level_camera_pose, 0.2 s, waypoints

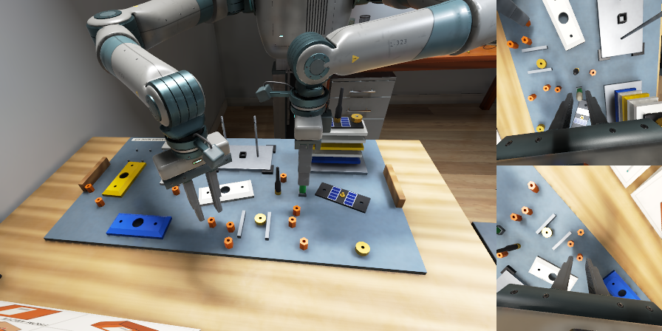R -124 422 363, 0 100 0, -86 0 -51, 31. L 92 407 439, 0 100 0, 15 0 99, 31. Base. Camera 1344, -6 64 76, 100 9 0
R469605341500600500414500449031 L523602360500600500515500599031 B500500500

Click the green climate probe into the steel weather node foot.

L523605360500600500514500599031
